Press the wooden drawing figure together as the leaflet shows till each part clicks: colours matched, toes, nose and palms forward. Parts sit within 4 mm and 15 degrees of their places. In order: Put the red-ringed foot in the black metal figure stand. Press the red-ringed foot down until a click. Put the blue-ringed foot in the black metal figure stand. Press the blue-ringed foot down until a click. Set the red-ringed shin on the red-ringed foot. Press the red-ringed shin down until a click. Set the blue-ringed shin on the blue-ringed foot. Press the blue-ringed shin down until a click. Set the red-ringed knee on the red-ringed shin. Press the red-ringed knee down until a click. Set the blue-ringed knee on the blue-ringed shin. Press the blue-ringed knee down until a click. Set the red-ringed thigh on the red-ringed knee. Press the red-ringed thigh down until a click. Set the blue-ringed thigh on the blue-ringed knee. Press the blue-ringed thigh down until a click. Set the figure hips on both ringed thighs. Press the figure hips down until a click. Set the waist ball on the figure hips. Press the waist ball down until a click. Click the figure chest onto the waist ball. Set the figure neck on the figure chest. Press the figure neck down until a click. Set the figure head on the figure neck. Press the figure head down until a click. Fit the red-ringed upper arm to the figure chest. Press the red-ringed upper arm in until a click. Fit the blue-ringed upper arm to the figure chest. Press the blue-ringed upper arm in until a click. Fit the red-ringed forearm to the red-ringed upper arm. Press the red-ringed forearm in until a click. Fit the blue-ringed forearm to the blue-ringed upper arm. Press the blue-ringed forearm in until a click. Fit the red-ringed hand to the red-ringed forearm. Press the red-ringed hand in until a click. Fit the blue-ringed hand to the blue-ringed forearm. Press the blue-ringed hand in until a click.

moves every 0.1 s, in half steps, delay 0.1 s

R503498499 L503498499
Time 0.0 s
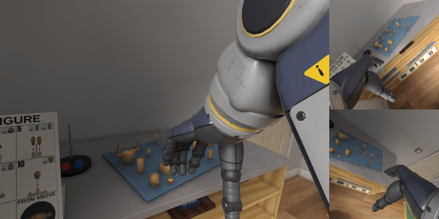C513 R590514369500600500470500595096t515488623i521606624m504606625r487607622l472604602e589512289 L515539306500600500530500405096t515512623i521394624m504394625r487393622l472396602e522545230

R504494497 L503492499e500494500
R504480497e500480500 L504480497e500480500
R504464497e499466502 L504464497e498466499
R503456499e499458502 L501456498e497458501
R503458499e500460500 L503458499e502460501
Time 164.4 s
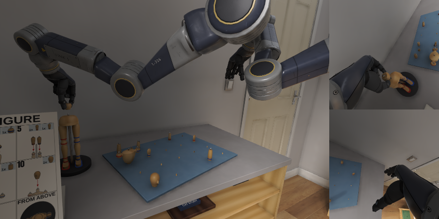C513 R579503458500600499481501598096t515488623i521606624m504606625r487607622l472604602e570501378 L411532410501600497496497400012t515473624i515435625m507456569r490459561l478460555e476505375

Lm500500497r500499497l501499498
Lt501489497i502512497m500500497r500499497l501499498
Ll500499498
hold
L503506498m500499499r500499499
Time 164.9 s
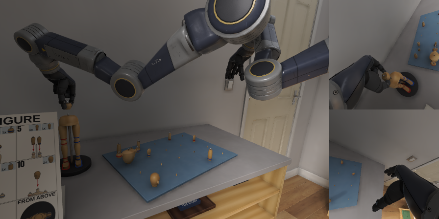C513 R579503458500600499481501598096t515488623i521606624m504606625r487607622l472604602e570501378 L411532410500600497496497400011t515472624i515435625m507456564r490458557l478458552e476505375

L503516498
L503518498499500498500
L503514498
L502510499
L503508498
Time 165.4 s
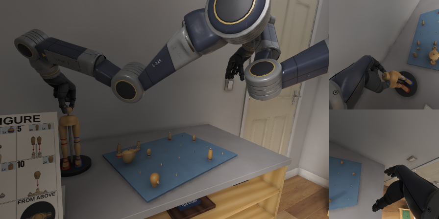C513 R579503458500600499481501598096t515488623i521606624m504606625r487607622l472604602e570501378 L411537410501600496495497400012t515472624i515435625m507455563r490457556l478458551e477506374

L503508498
L503508498
L503504498
hold
hold
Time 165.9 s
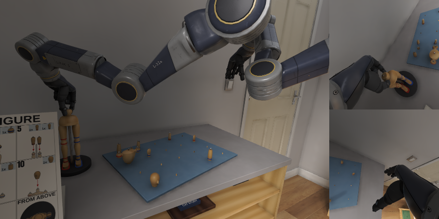C513 R579503458500600499481501598096t515488623i521606624m504606625r487607622l472604602e570501378 L411538410501600497496497400012t515472624i515436625m507455563r490457556l478458551e477507374

Lt500492498i501508498
Lt500497499i500503499
Lt500501500i500499500
Lt500502500i500498500
Lt500503500i500497500
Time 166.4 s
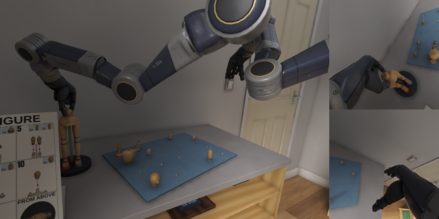C513 R579503458500600499481501598096t515488623i521606624m504606625r487607622l472604602e570501378 L411539410501600496496497400014t515474624i515434625m507455563r490457556l478458551e477507374

Lt500503500i500497500
Lt500502500i500496500m500501503r500501502l500500501
Lm500501506r500502504l500501504
L503494498t500499500i500499500m500500506r500501503
L502474496503500501500m500500506r500501506l501502505
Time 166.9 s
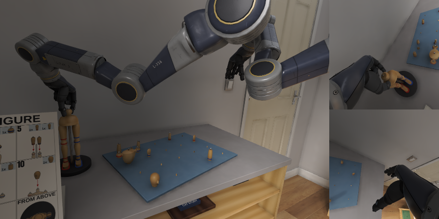C513 R579503458500600499481501598096t515488623i521606624m504606625r487607622l472604602e570501378 L411539410501600496496497400018t515476624i515430625m507456568r490459559l478459554e477507374

L502456496507500500500m500500502l500500503
L502468496m500500502r500501505l500500502
L503488498503500501500m499500502r500500502l500500502
Lr500500502l501501502
Lt500497500i500504500m500500502
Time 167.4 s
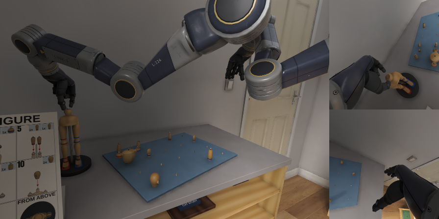C513 R579503458500600499481501598096t515488623i521606624m504606625r487607622l472604602e570501378 L411533410501600500495500400017t515476624i515430625m506456572r490460565l478460559e476506375

Lt500490500i501511500m500500502
Lt500497500i500504499m500500501r500500499
Li500502500r499500500
Lt500498500i500504500
Li500503501
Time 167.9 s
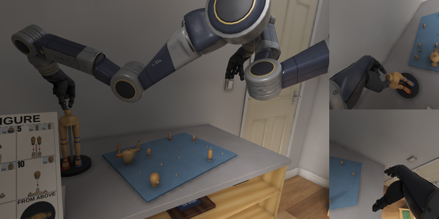C513 R579503458500600499481501598096t515488623i521606624m504606625r487607622l472604602e570501378 L411533410501600500495500400009t515471624i516437625m506456574r490460566l479461560e477506375

Li500504500
Lt500497501r501500500
Lt500497499i501505498
Lt500498500i500501500
hold
L503500498
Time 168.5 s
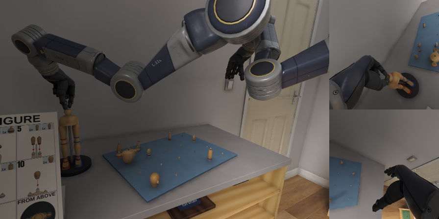C513 R579503458500600499481501598096t515488623i521606624m504606625r487607622l472604602e570501378 L411533410501600500495500400001t515465624i516442625m506456574r491460566l479461560e477506375

hold
hold
Lt499497500i500505500
L503502498t500496500
L503504498t500496500i501506500
L503506498t500499500
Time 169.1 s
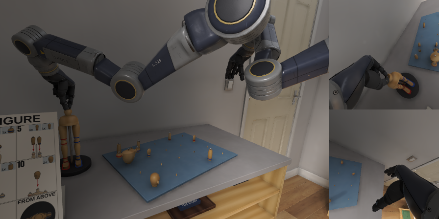C513 R579503458500600499481501598096t515488623i521606624m504606625r487607622l472604602e570501378 L411533410501600500496500400000t515463624i516444626m506456574r491460566l479461560e477506374

L503512498t500495498i501506497r500500499l500500499
L502520496t501491497i502510496m500500497r500500497l500500497
L502528496t501488496i502511495l501500497
L502528496t501489496i502512495m500500497r500500497
L502528496m500500497r499500497l501499498
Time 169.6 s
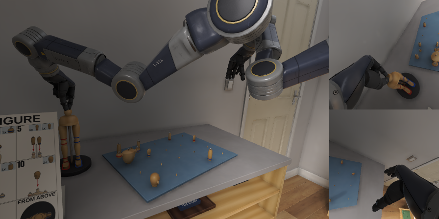C513 R580503458500600500481500598096t515488623i521606624m504606625r487607622l472604602e570501378 L411534410500600501496501400000t515463624i516445626m506456571r491460563l479461557e477506374

Lm500500497l500500498
Lm500500497r500500497l500500498
L502524496l500500498
L502514496t501493498i501508497m501500500r500499500l501500500
L502502496t500499500i500500499m500500502r500500502l500500502
L502494496t500503501i499495500r499499505l500499504
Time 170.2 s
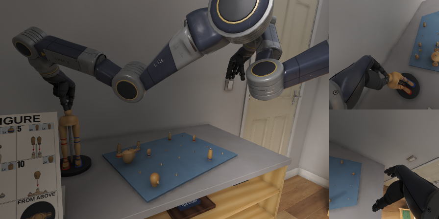C513 R580503458500600499481501598096t515488623i521606624m504606625r487607622l472604602e570501378 L411534410500600501496501400000t515463624i516445626m506456568r490460560l479460554e477506374

L505486497t500504501i499495500m500500502l500501505
L514476496t500504500i499495500m500500502
L527470497m500500502r500500502l500500501
L542482502498494501500t500501500i500499500m500500502l500500501
L553498505498490501500t500504500i499495500m500500502r500501501
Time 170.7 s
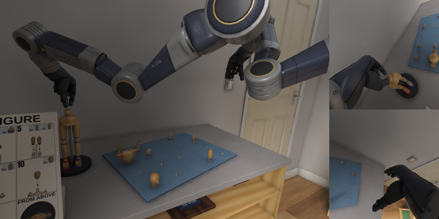C513 R579503458500600500481501598096t515488623i521606624m504606625r487607622l472604602e570501378 L413530410501600500496500400004t515467624i516440625m507456571r490459565l479461559e478507375

L560512505497486502500t500513500i499487500m500500502l501500500e555548520
L564524507495480503500t500518500i499482500e567554517
L570534510495474503500i500486500
L576540511493472504500
L577546510493470504500
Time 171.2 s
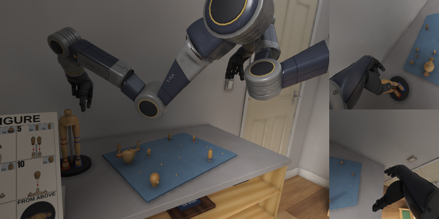C513 R579503458500600499481501598096t515488623i521606624m504606625r487607622l472604602e570501378 L431536412498600496516496401030t515484624i515422625m507456574r490460566l479461560e500525379

L575550509493468504500
L573552511492468505500
L570554513490468504500
L564554511492470503500
L560552509494472502500
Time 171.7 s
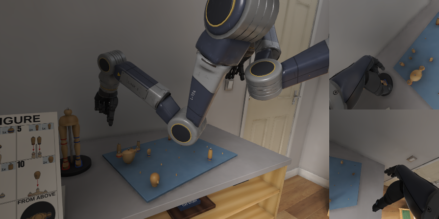C513 R579503458500600499481501598096t515488623i521606624m504606625r487607622l472604602e570501378 L451551415496599487545490411032t515486624i515421625m507456574r490460566l479461560e522538368

L555550508494476502500
L545546507494480502500
L536540505496484500500
L529536505498488501500
L521532503498492501500
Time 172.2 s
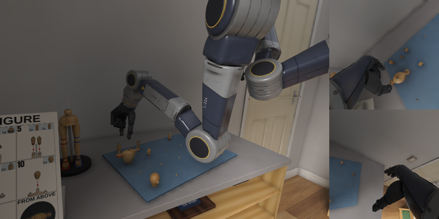C513 R579503458500600499481501598096t515488623i521606624m504606625r487607622l472604602e570501378 L463564417498598481562487423032t515486624i515421625m507456574r490460566l479461560e531542357

L514526500
L506514498500498500500
L503504498
hold
hold
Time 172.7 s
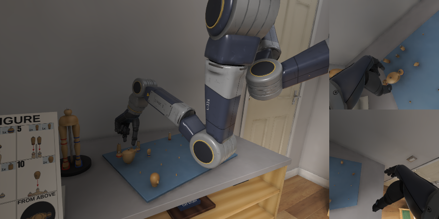C513 R579503458500600499481501598096t515488623i521606624m504606625r487607622l472604602e570501378 L465568418498598480565486425032t515486624i515421625m507456574r490460566l479461560e531543355

L502518496
L501540494
L503546493
L503542493
L502530496
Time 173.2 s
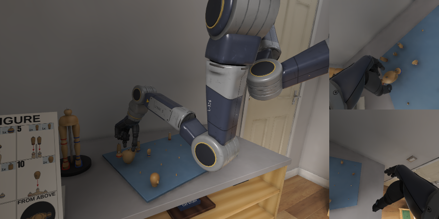C513 R579503458500600499481501598096t515488623i521606624m504606625r487607622l472604602e570501378 L466577417498598480565486425032t515486624i515421625m507456574r490460566l479461560e533544351

L501516497
L502506499
hold
L503498498
Lt500495500i500504500
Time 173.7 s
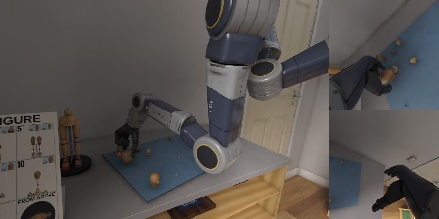C513 R579503458500600499481501598096t515488623i521606624m504606625r487607622l472604602e570501378 L465581417498598480565486425032t515486624i515421625m507456574r490460566l479461560e533544350

Lt500494500i500505500
Li500505500
Lt500496500i500504500
Lt500496500i500504500
Lt500496500i500504500
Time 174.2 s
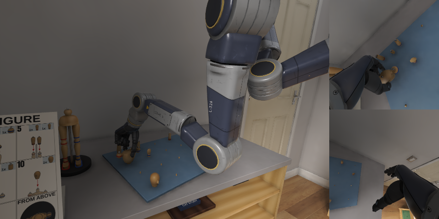C513 R579503458500600499481501598096t515488623i521606624m504606625r487607622l472604602e570501378 L465581416498598481565486425022t515479625i515427625m507456574r490460566l479461560e533544350

Lt500499500i500501500
Lt501495499i501505499m500500499r500500499l500500499
Lt501491498i501510498m500500497r500500497l500500497
Lt501489498i501511498
Lt501489498i501512498m500500497r500500497l501500497
Lm500500497r500500497
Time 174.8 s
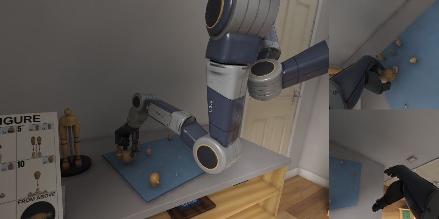C513 R579503458500600499481501598096t515488623i521606624m504606625r487607622l472604602e570501378 L465581416498598481565486425021t515478624i515428625m507456571r490460563l479461557e533544350

Lm500500497l501499498
Lm500500497r500500497l500499498
hold
L502496499i501510498m500500497r500499497l500500498
L502484499t500491498i501508498m500500497l500499498
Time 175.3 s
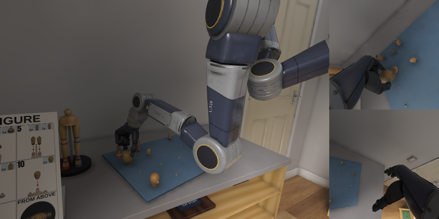C513 R579503458500600499481501598096t515488623i521606624m504606625r487607622l472604602e570501378 L465581416498598480564486425021t515478624i515428625m507456566r490460559l479460553e533544350

L501470497t500492499i501507499m500500497r500499498l500499498
L495460496t500493499m500499498r500499499
L487454494500502500500t500494499i501506499m500499500r500498499
L476448492500504500500m500500501r500499500l500500501
L467444490499504498500t500495499m500500502r500500501
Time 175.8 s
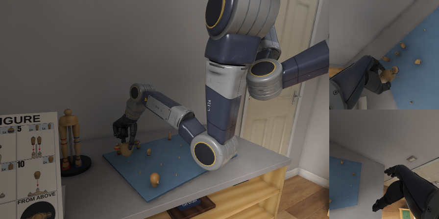C513 R579503458500600499481501598096t515488623i521606624m504606625r487607622l472604602e570501378 L463571416498598481564486424022t515478624i515428625m507455564r490458557l478459552e532543353

L458436489499504498500i500505499l501500501
L452430488500506500500r500500501
L445424485500508500500m500501501r500500501l501501501
L440420484500508500500e449464568
L437420483500508500500
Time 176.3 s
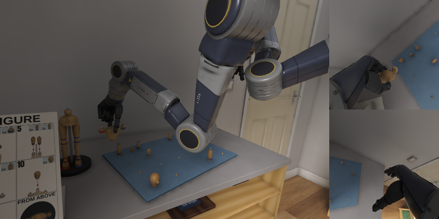C513 R579503458500600499481501598096t515488623i521606624m504606625r487607622l472604602e570501378 L449553413498598481559486421022t515479624i515428625m507456566r490458559l479459553e523539368

L435420484500508500500m500500501
L434422485498508501500r500500501
L433424488498510501500
L436430489500508500500
L441436490500506500500
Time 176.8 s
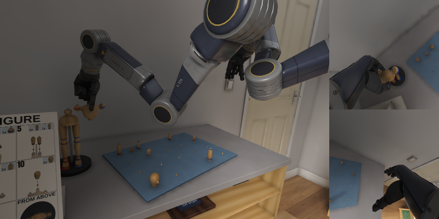C513 R579503458500600499481501598096t515488623i521606624m504606625r487607622l472604602e570501378 L430531409496598480552485416021t515479624i515428625m507456567r490458560l479460554e503525382

L447444491500506500500
L451452493
L457462499501504502500
L463470502
L471484507
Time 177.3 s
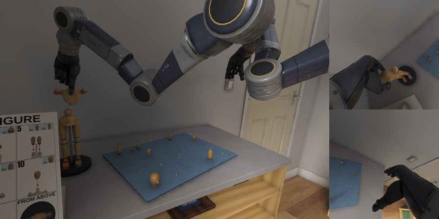C513 R579503458500600499481501598096t515488623i521606624m504606625r487607622l472604602e570501378 L414518408496598480548485414021t515479624i515428625m507456567r490458560l479460554e486508385

L480498510
L492502505
hold
hold
hold
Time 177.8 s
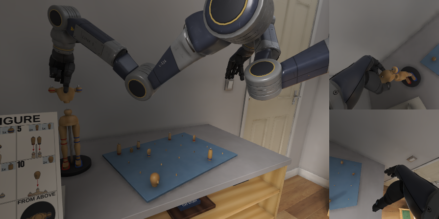C513 R579503458500600499481501598096t515488623i521606624m504606625r487607622l472604602e570501378 L411518410496598481548485414021t515479624i515428625m507456567r490458560l479460554e485506385

Lt501493499i501507499l500500501
L502498499t501489498i501511498m500500499r500500499l500499500
Lt501488498m500499498r500499498l500499498
Li502511498m500500497r500499497
Lm500499497
Lr499499498l500499499
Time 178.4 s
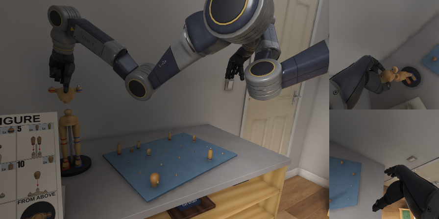C513 R579503458500600499481501598096t515488623i521606624m504606625r487607622l472604602e570501378 L411518410496598481548485414021t515478624i515428625m507456564r490457557l478459552e485506385

hold
L505506497
L505514497502500499500
L504518500
L503516498
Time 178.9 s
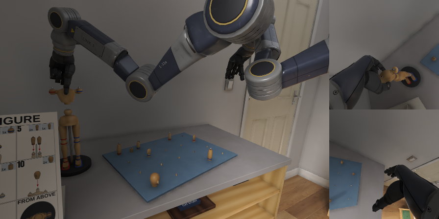C513 R579503458500600499481501598096t515488623i521606624m504606625r487607622l472604602e570501378 L411520410496598481548485413021t515478624i516428625m507455563r490457556l478458551e485507384

L503512498
L503508498
L503508498
L503506498
L502504499
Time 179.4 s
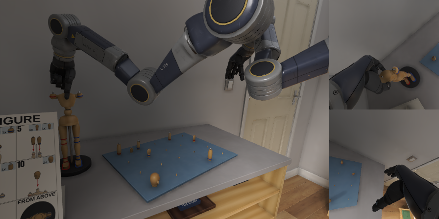C513 R579503458500600499481501598096t515488623i521606624m504606625r487607622l472604602e570501378 L411524410496598481548485413021t515478624i516428625m507455563r490457556l478458551e486510384

hold
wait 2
Lt502485497i501514497
L503500498t503476494i502523494m500500501
L503504498t504472491i503527491
L502510496t504471491i504528491m500501500
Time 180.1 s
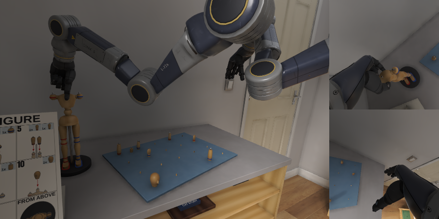C513 R579503458500600499481501598096t515488623i521606624m504606625r487607622l472604602e570501378 L411525410496598481548486413020t515478624i515429625m507455564r490457556l478458551e486510383

L504516495m500500499
L504522495
L502522496
L502518496
L503510498
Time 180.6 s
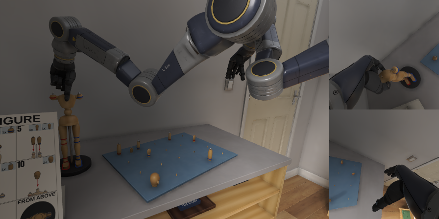C513 R580503458500600500481500598096t515488623i521606624m504606625r487607622l472604602e570501378 L411525410495598482548487413020t515477624i516429625m507455563r490457556l478458551e487510383

L503500498
L503494498
L504490500
L506490498
hold
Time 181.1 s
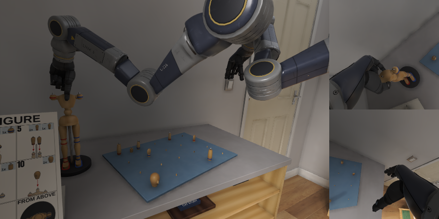C513 R579503458500600499481501598096t515488623i521606624m504606625r487607622l472604602e570501378 L411525410496598481548485414020t516477624i516429625m507455563r490457556l478458551e486510383

hold
L503494498
L503496498t502478494i501522494
Lt501492499i500507499
Lt500501500i501499500
L503496498t501502500i502498500
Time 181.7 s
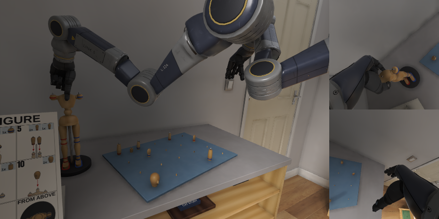C513 R579503458500600499481501598096t515488623i521606624m504606625r487607622l472604602e570501378 L411525410496598481548486413022t515478625i516427626m507455563r490457556l478458551e486510383

Lt501503500i501497500
Lt500504500i500497500
Lt499506500i499495500m500501505r500502503l501502503
Li499497500m500502507r500501503l500501503
Lt500502500m500502507r500502506l501502505
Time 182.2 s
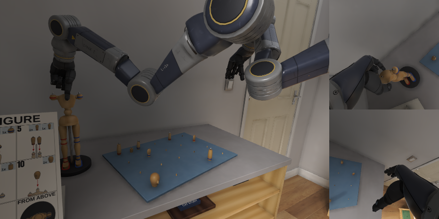C513 R579503458500600499481501598096t515488623i521606624m504606625r487607622l472604602e570501378 L411525410496598481548485413030t515484625i516422626m507456567r490458559l478459553e486510383

Li499500500m500500506r500501503l500501503
L504496500m500500504r500500502
L511484502m500499503r500500502l500500502
L521472508
L533472515r500500502
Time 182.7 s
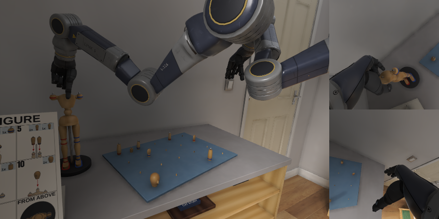C513 R579503458500600499481501598096t515488623i521606624m504606625r487607622l472604602e570501378 L412523411496598481548486413031t515485625i515422626m507456573r490459563l478460557e487510384

L543480520500496500500t500495500i500505500r500501503l501501502
L552502526500490500500t500488500i500512500e541520519
L558526532501486502500t500492499i501507499r500500501l501500501
L565544535504480502500t499498500i500503500
L569552537504476502500t500499499i500504499
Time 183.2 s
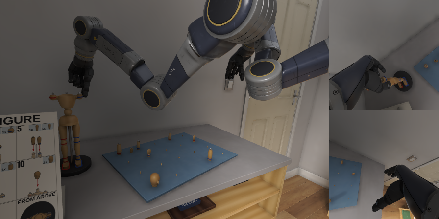C513 R579503458500600499481501598096t515488623i521606624m504606625r487607622l472604602e570501378 L427525419497598483557488419018t515476624i516430625m507456574r490459566l479461559e499517388

L570560539504472502500t500488497i501514497m500500498r500500498l500500499
L571564540505470504500t500498500i500502500m499500500r500500501l500500501
L570568539503468505500t500496500i500503500r500501500l500500499
L569572537503468505500t501488497i502511497m500500498r500500498l500500498
L566574536503468505500t500502501i499497501m500500501r500500501l501500500
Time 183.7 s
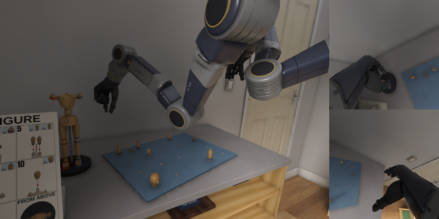C513 R579503458500600499481501598096t515488623i521606624m504606625r487607622l472604602e570501378 L444542430498599485577492437008t515470623i516437624m506456574r490460566l479461559e516529383

L562576534503468505500r500500501l500500501
L555574531503472505500m500500502
L548570527503474505500
L540564522502478503500
L532560517502482503500i500499500
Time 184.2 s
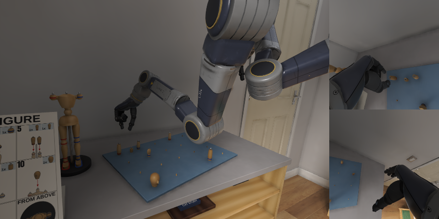C513 R579503458500600499481501598096t515488623i521606624m504606625r487607622l472604602e570501378 L460565439497599487592498461013t515473624i515434626m506456574r490460566l478461559e530536374

L524554511502486503500
L519546507501490502500
L512538504501494502500
L507530500500496500500
L503516498
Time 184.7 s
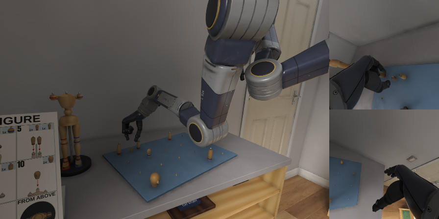C513 R579503458500600499481501598096t515488623i521606624m504606625r487607622l472604602e570501378 L464577442496599487595500469013t515473625i515433626m506456574r490460566l478461559e531537372

hold
hold
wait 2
L502518499
L502536499
L501540497
